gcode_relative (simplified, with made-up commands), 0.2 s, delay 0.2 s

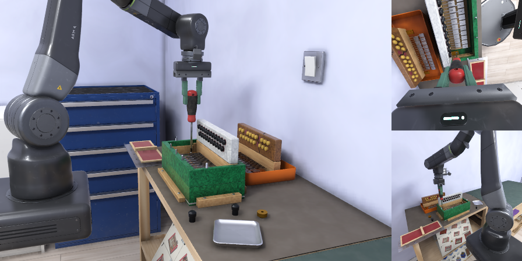R 498 133 229, -1 -1 -100, -100 7 1, 31. Base. Camera 161 -893 387, 32 92 -23, 95 -32 1

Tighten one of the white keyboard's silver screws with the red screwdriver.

G91 G1 X-0.9 Y-0.8 Z0.6 A0.2 B-0.2 C2.6 S22.4
